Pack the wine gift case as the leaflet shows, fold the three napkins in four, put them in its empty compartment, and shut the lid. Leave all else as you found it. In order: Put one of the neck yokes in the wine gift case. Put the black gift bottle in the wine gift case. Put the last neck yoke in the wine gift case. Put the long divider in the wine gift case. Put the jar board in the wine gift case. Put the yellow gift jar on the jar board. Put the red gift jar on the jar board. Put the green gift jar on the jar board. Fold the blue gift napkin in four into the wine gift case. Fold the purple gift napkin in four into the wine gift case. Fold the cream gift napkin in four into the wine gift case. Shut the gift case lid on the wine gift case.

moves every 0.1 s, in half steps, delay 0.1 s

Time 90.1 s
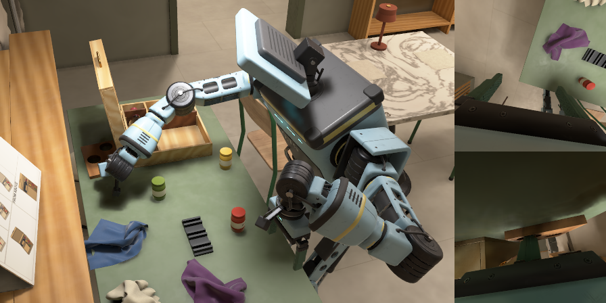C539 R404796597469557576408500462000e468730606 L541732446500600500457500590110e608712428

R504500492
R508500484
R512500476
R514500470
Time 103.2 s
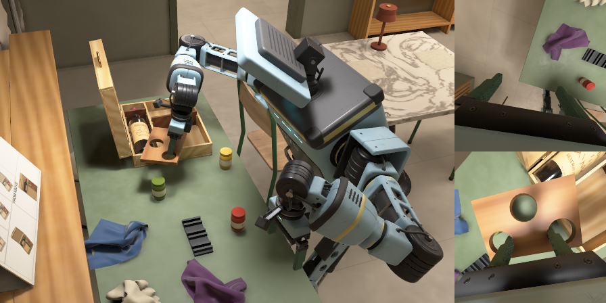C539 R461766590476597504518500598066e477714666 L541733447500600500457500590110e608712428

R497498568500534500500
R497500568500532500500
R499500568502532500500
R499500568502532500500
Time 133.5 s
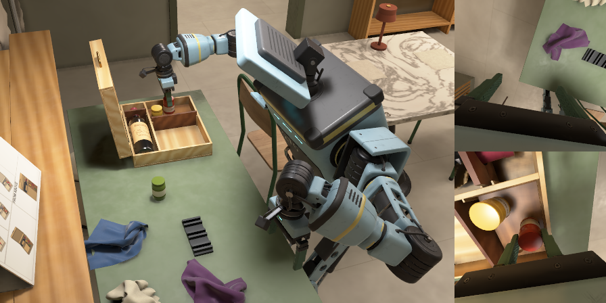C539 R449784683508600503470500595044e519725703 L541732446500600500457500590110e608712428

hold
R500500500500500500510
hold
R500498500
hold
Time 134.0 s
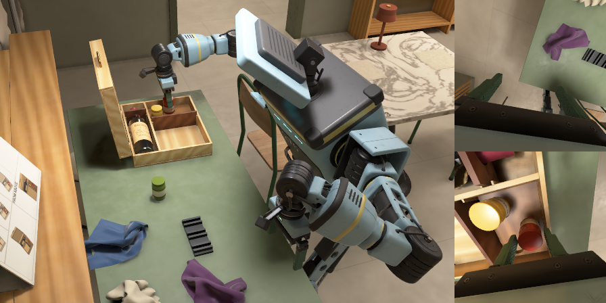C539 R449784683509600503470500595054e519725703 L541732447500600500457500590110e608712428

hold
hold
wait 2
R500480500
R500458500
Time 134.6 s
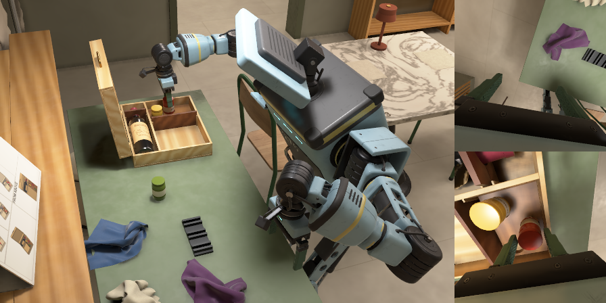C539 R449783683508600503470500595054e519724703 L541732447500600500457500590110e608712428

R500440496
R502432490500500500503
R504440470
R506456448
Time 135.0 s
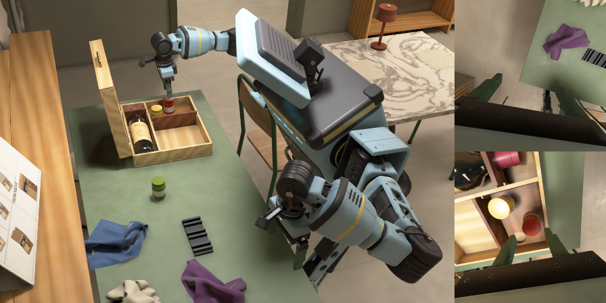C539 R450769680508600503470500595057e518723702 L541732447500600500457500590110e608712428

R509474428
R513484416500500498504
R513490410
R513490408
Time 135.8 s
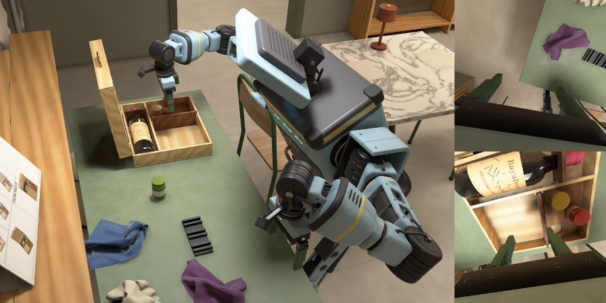C539 R454762643508600503470500595064e504718695 L541732447500600500457500590110e608712428

R505500408
R501504408
R497508410500500498500
R495512408500500498503
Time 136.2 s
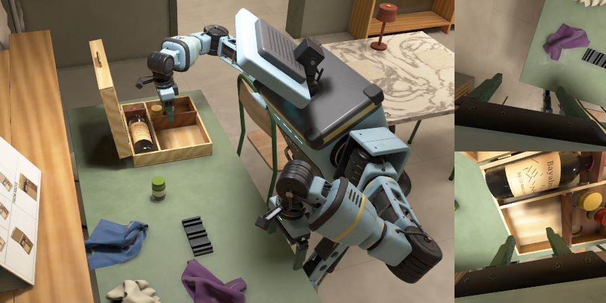C539 R454763623508600503470499596064e492715685 L541732447500600500457500590110e608712428

R495512410
R495512410498500500500
R495510410
R495512410
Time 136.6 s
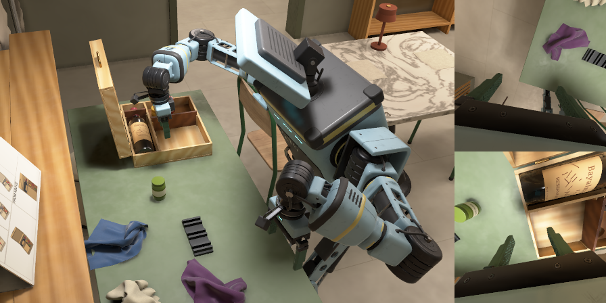C539 R453765603509600503470500596067e480714671 L541732447500600500457500590110e608712428

R495512410
R495512410500500500503
R495512410
R495512410
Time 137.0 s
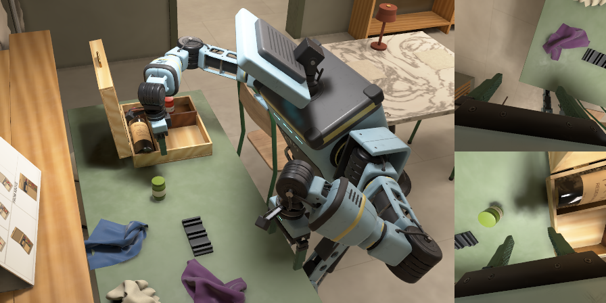C539 R452768583509600503470499596070e471714654 L541732446500600500457500590110e608712428

R495514412e481440418
R497518420e487438420
R495524434e491482434
R498540450498500500500
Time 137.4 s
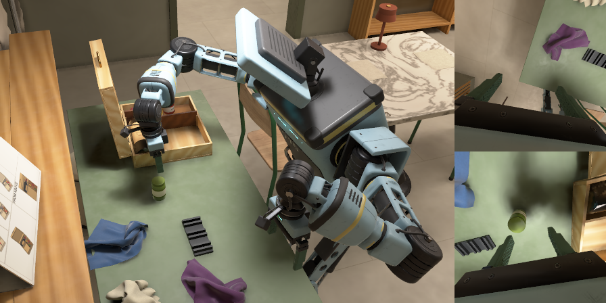C539 R451773565509600504470499595070e467708637 L541733446500600500457500590110e608712428

R496534466
R498528480
R500514488
R500504496
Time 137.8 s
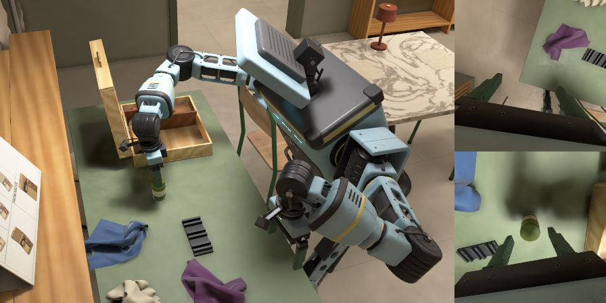C539 R450779560509600503470500595070e466711631 L541732446500600500457500590110e608712428

hold
hold
R500506500
R502512500500500500495
R502518500
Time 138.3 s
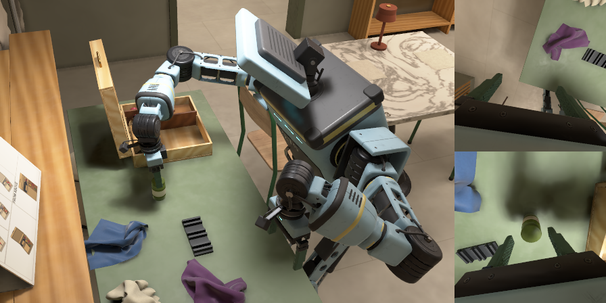C539 R450780560508600502470500595066e466711631 L541732446500600500457500590110e608712428

R502522500500500500495
R502526500
R502524500
R500518500
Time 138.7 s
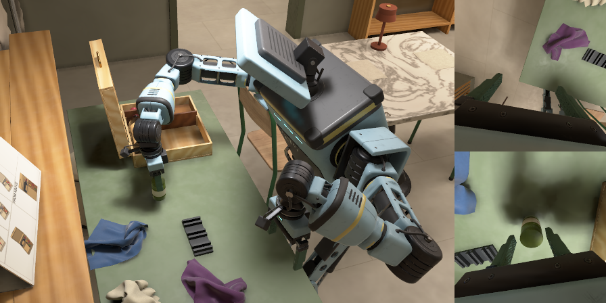C539 R451785560508600502470500595061e466714631 L541732446500600500457500590110e608712428

R500512500
hold
hold
R500500500500500500460
R500500500500500500460
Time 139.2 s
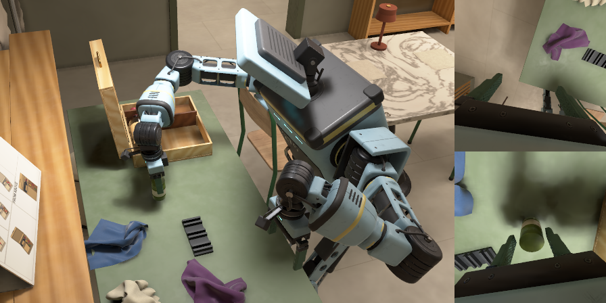C539 R451786560508600502470500595061e466715631 L541732446500600500457500590110e608712428

R500500500500500500460
R500500500500500500460
R500500500500500500490
R500500500500500500490
R500500500500500500490
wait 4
R502480500
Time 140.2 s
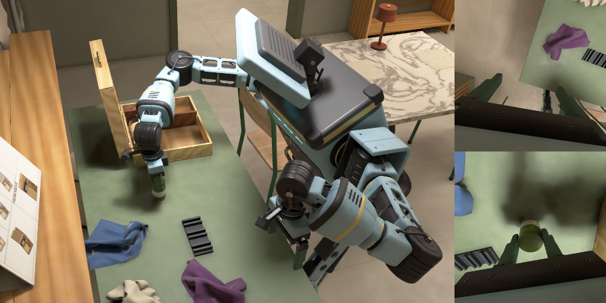C539 R451786560508600502470500595044e466715631 L541732446500600500457500590110e608712428

R504458502e502472502
R504438506
R508430514
R512440538
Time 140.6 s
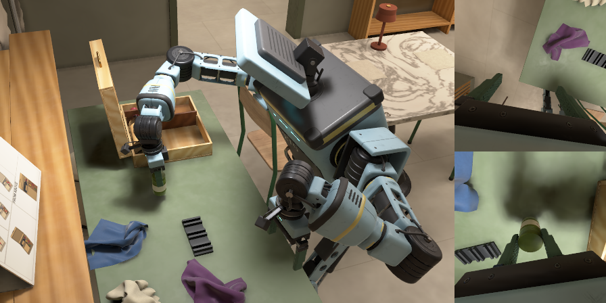C539 R452777561508600502470500595044e467708634 L541733446500600500457500590110e608712428

R515458562
R519470578
R521474586e523490582
R521478588e529492584
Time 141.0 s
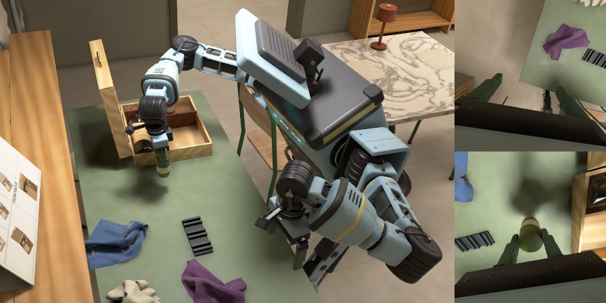C539 R456768575508600502470500596044e471706650 L541732447500600500457500590110e608712428

R521478586e533498582
R523478588e539502584
R521476588
R519480588502500500500
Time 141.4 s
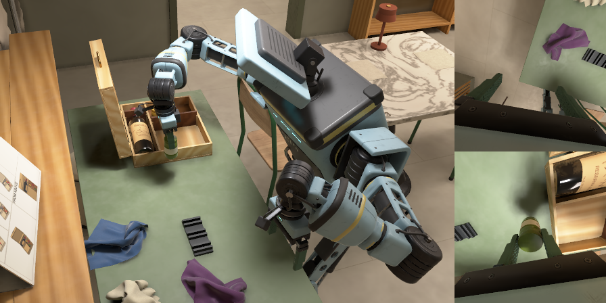C539 R461763594508600502470501596044e479706669 L541732446500600500457500590110e608712428

R517482588
R513488590
R507494592
R505496592
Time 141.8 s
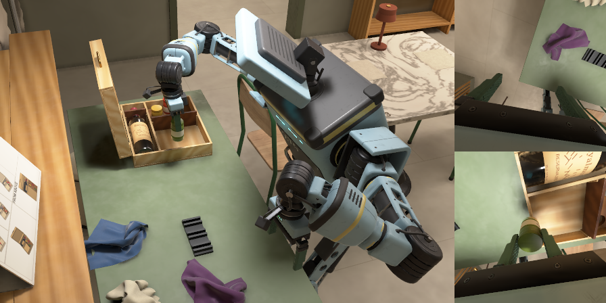C539 R464760614508600502470500596044e492711685 L541733446500600500457500590110e608712428

R505496592
R505496592
R505498592
R505498594
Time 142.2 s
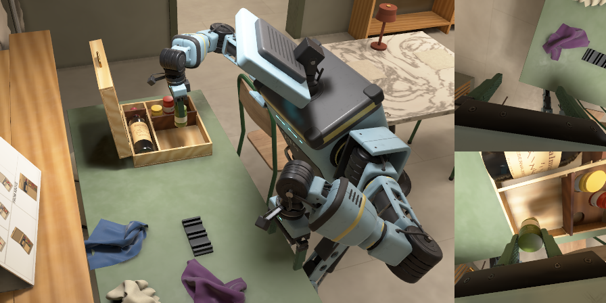C539 R466759634509600502470500596044e506718697 L541732446500600500457500590110e608712428

R505498592
R505498592e562534527
R505498592500500502500e558530523
R503500590e554516518
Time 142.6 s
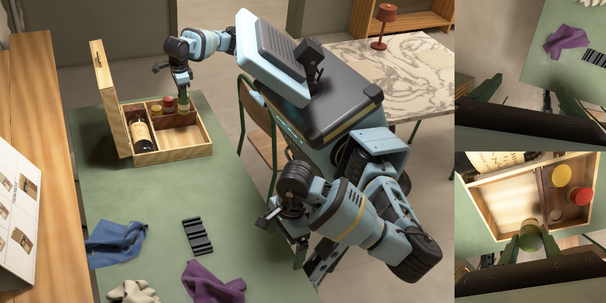C539 R467759655509600502470501596044e520725703 L541733446500600500457500590110e608712428

R503508586502500500500e552498518
R499532570e542492512
R494556552e532496508
R494566530e522502504
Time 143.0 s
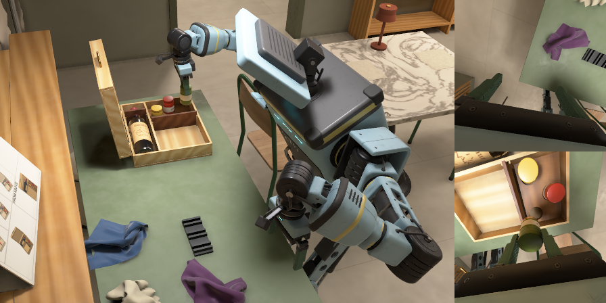C539 R468764672509600502470500595044e530725706 L541732447500600500457500590110e608712428

R498562510e512504502
R500548500
R502534498
R500516500
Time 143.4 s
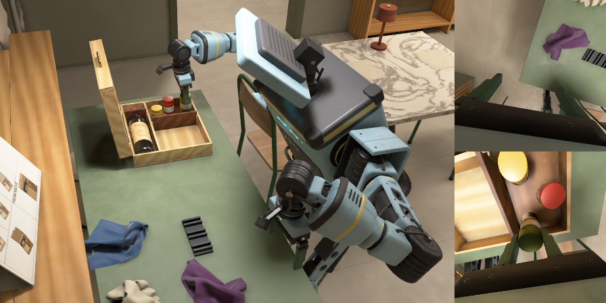C539 R467777674509600503470500595044e532725706 L541732447500600500457500590110e608712428

R500504500
hold
hold
hold
R500502500
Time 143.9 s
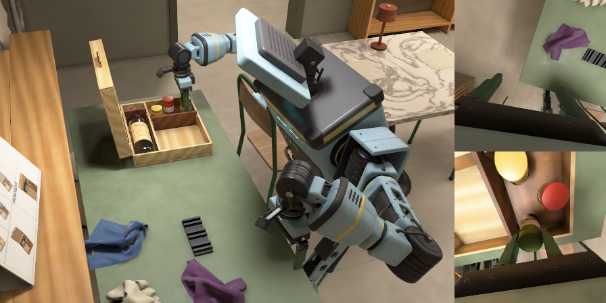C539 R467778674509600503470500595044e532725706 L541732446500600500457500590110e608712428

R500506498
R500512498
R500514500
R500516500
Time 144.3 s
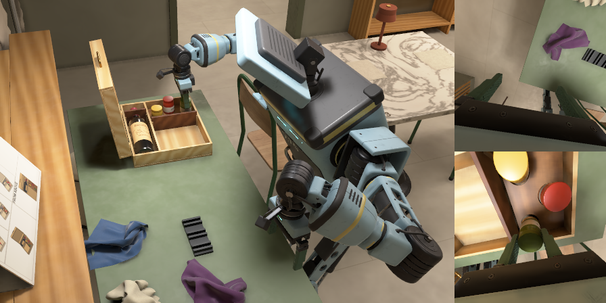C539 R467780674509600503470500595044e532725706 L541732446500600500457500590110e608712428

R500516500
R500514500
R500512500
R500508500
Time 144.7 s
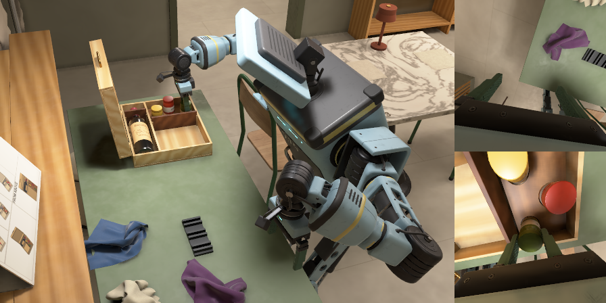C539 R467784674509600503470500595044e532724706 L541732447500600500457500590110e608712428

R500506500
hold
hold
hold
R500498500500500500510
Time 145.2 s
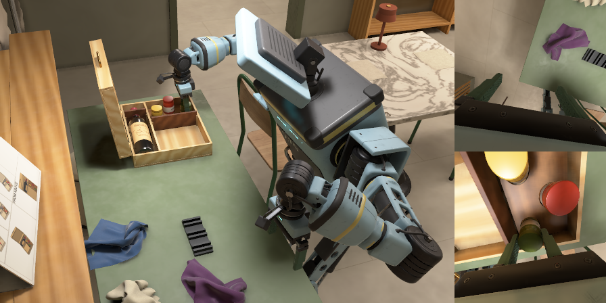C539 R467785674509600503470500595044e532724706 L541732447500600500457500590110e608712428

R500496500
hold
hold
hold
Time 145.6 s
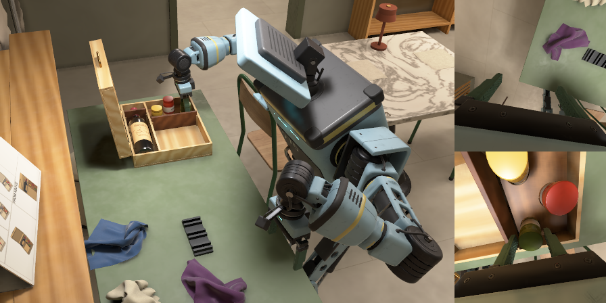C539 R467784674509600503470500595054e532724706 L541732446500600500457500590110e608712428

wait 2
R500482500
R500464500
R500446498e500504500
R498434496e496504500
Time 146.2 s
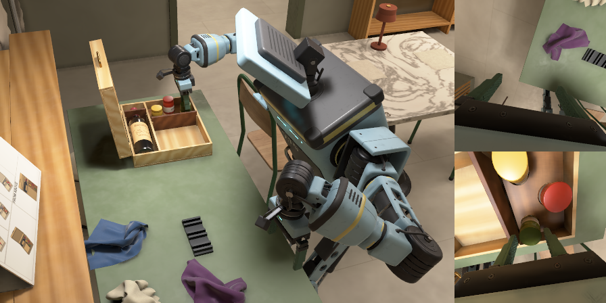C539 R467777674508600502470500595054e532725706 L541733446500600500457500590110e608712428

R494430488498500504500e490502498
R488430478498500508500e484500496
R486438474498500508500
R486450474498500508500
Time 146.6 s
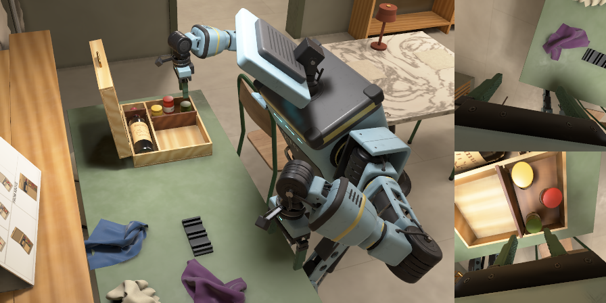C539 R465762670504600501470500595054e529725706 L541732447500600500457500590110e608712428

R488464480498500506500
R490474486498500504500
R496486492
hold
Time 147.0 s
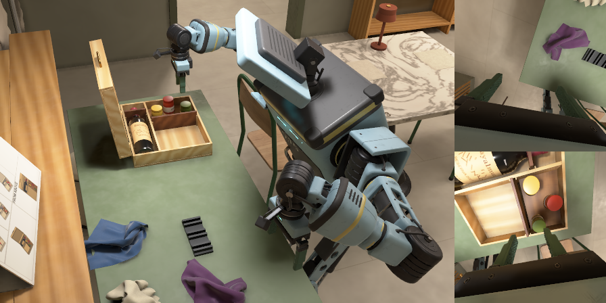C539 R463756667500600500471500596054e526724705 L541733446500600500457500590110e608712428

hold
hold
L486506512500500502497
L468514524498498502493
L452520536498498504500
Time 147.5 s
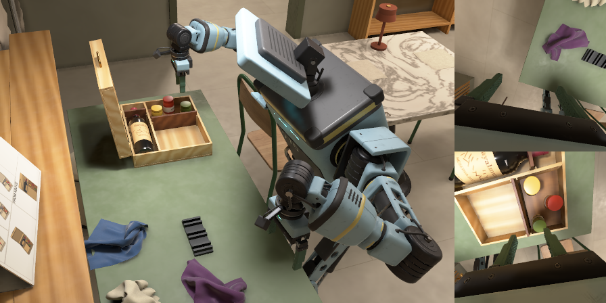C539 R463756666500600500470500596054e526724705 L539733448499600500457500590103e605712428

L440526543498498506494
L434528549496498506500e438494501
L430528551496498506495
L428528553496496508500
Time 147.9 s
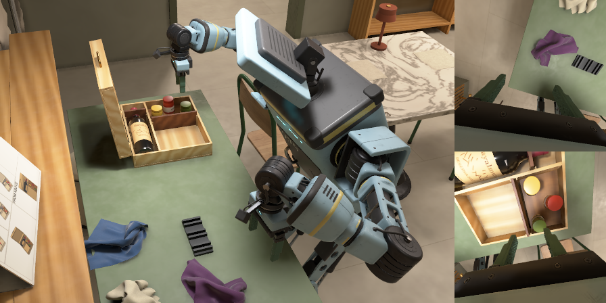C539 R463756667500600500471500596054e526724705 L526739458496600497455501589092e591712429

L428530553498496508495
L432530551498498508500
L432530551496498506494
L430528551496498506500
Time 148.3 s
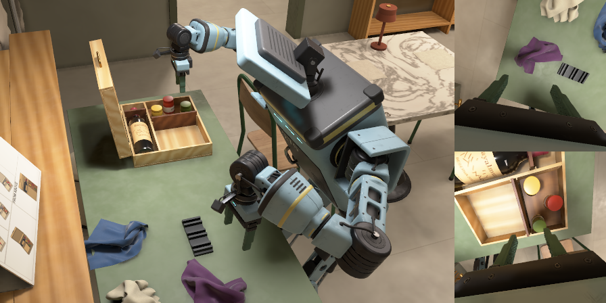C539 R463756667500600500471500596054e526724705 L510746470491599495453500588081e575713432

L430530553498498508495e430504529
L430530551498496508500e434504531
R500500500 L430528551496496508495e434504535
L432530551496498508500
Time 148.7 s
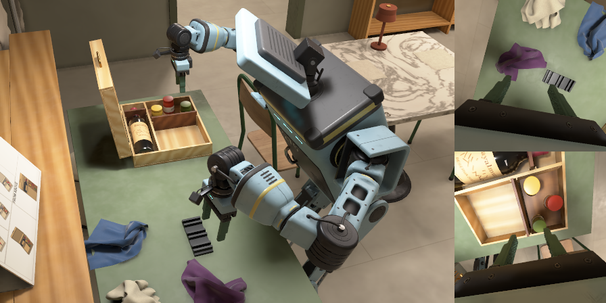C539 R463756667500600500471500596054e526724705 L495752481486599492451500587071e559714440

L430530553498498508497
L430532553498496506500
L432532553496496506497
L434534551496496508500
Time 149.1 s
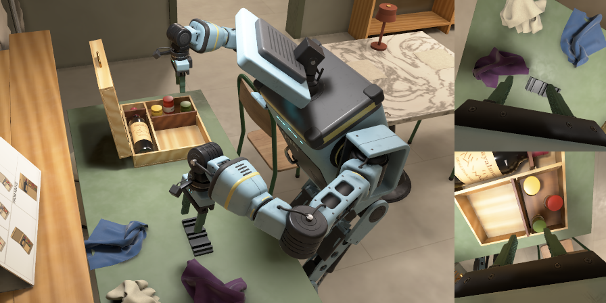C539 R463756667500600500471500596054e526724705 L479759493482598489449500586065e545717450

L434536551496496508497
L436536551496496506500e449508560
L436536553496496506500
L434534553496496508500
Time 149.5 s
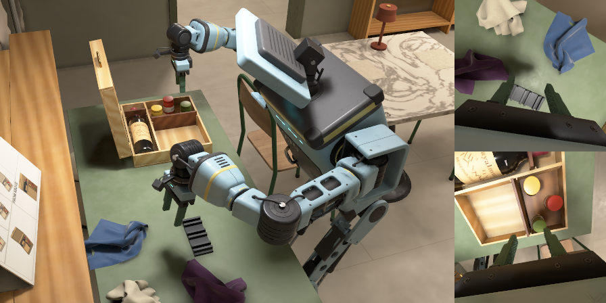C539 R463756667500600500471500596054e526724705 L465767505478596485446501584062e533720464

L436536551496496508495
L436536551496496506500
L438536547496496506500
L448538540498496506500
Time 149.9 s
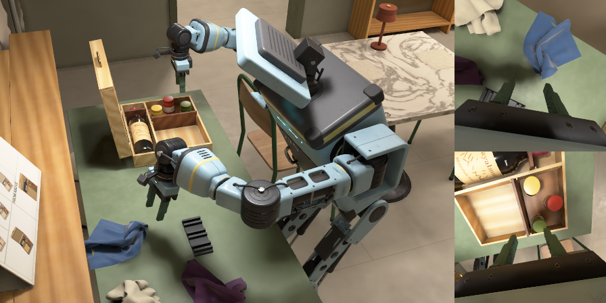C539 R463756667500600500471500596054e526724705 L451775517474595482444501583057e525724481

L462540530
L476538516
L488532506e494508518
L494516502e498502506
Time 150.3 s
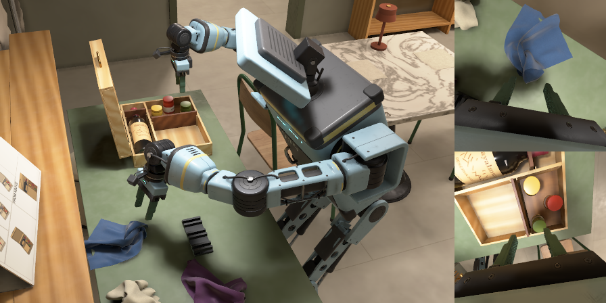C539 R463756667500600500471500596054e526724705 L443783523473594481442500582057e522728490

L498504500
hold
hold
L500506500498498500497
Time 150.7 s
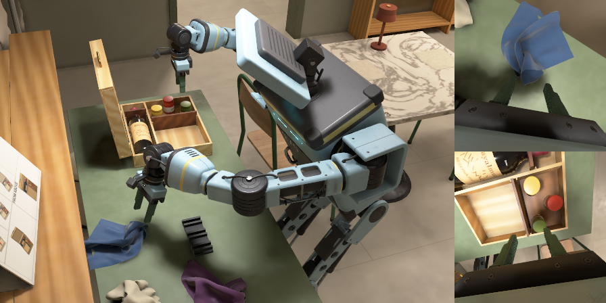C539 R463756667500600500471500596054e526724705 L443785523472594481442500582057e522728490

L500514502498496500496
L502520502500496500500
L502524502500494500500
L502528502500492500500
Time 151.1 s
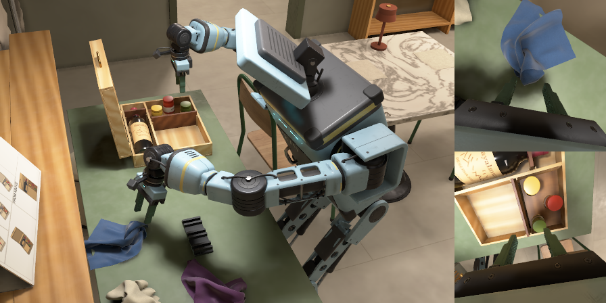C539 R463756667500600500471500596054e526724705 L443788523473594479440500580053e522730492

L500530504500492500497
L500530504500494502500
L500530502500496502500
L500526500
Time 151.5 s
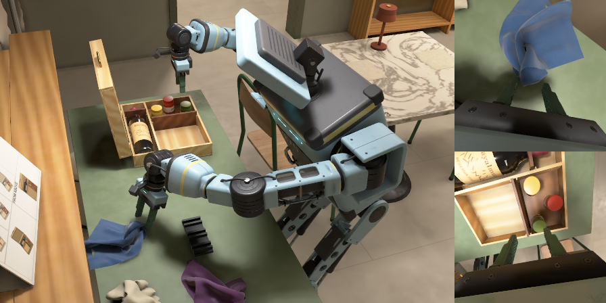C539 R463756667500600500471500596054e526724705 L443795524473594478436500577050e522734494

L500522500
L500516500
L500512500
hold
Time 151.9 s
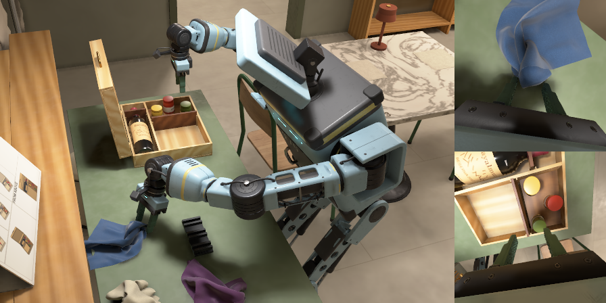C539 R463756667500600500471500596054e526724705 L443799524474594478436500577050e522736495

hold
hold
L500504500
L500506500500500500492
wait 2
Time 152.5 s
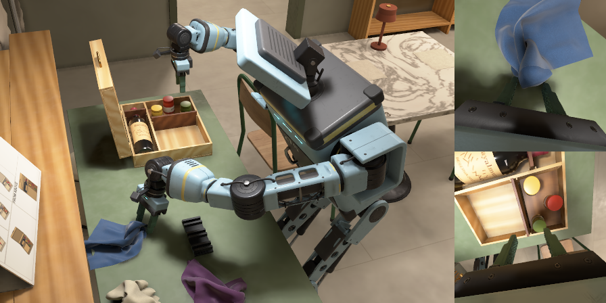C539 R463756667500600500471500596054e526724705 L443799524473594478436500577043e522736495

hold
L500506500502500498490
hold
L500506500500500500490
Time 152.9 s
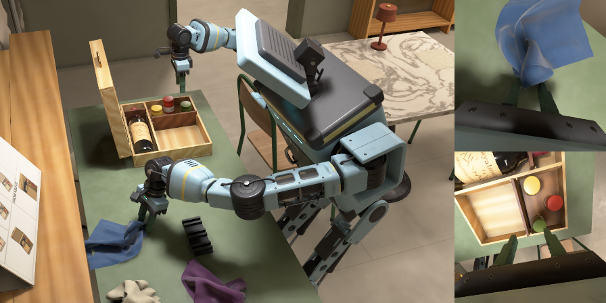C539 R463756667500600500471500596054e526724705 L443799524474594478436500577033e522737495

L500506498500500500490
hold
hold
L500506498500500500493
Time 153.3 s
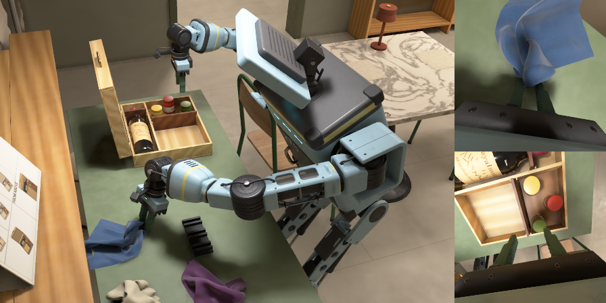C539 R463756667500600500471500596054e526724705 L443799524474594478436500577024e522737495

hold
L500506498500500500491
L500506496500500500491
L500506496
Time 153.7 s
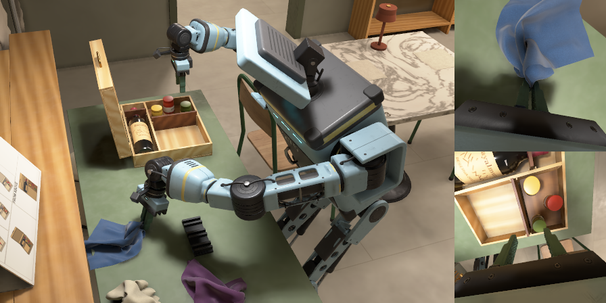C539 R463756667500600500471500596054e526724705 L443799524474594478436500577007e522737495

L500506496500500500495
hold
L500506496
hold
hold
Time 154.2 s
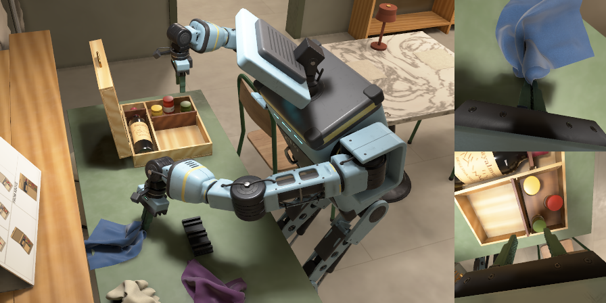C539 R463756667500600500471500596054e526724705 L444799523474594478436500577002e523737494

L502496496
L504486496e500486492
L506470498e498478488
L508462500e500478484
L514460502e502480480
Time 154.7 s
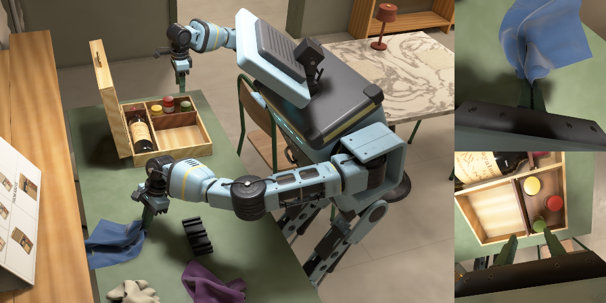C539 R463756667500600500470500596054e526724705 L445795523474594478436500577002e523733491

L516460500e502478478
L520462498
L524464496
L524470496
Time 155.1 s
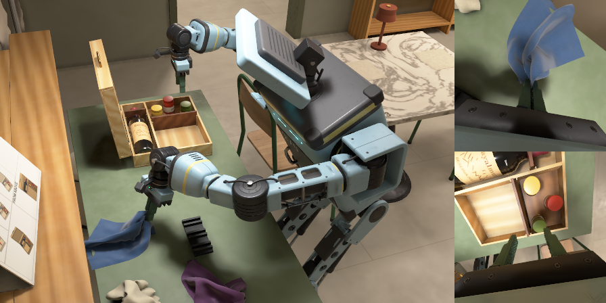C539 R463756667500600500471500596054e526724705 L449787523474594478436500577002e524729486

L522478496
L518482498
L512486498
L506494498
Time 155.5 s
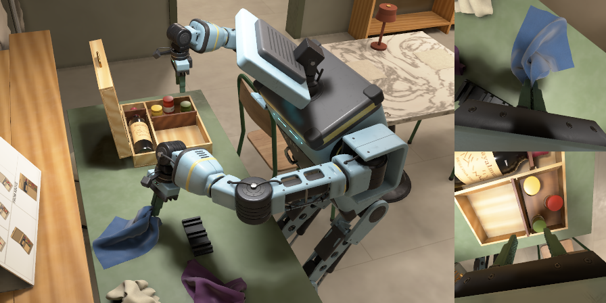C539 R463756667500600500471500596054e526724705 L453782522474594478436500577002e525727482

hold
hold
hold
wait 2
R496500480500500502500 L502500498500504500500
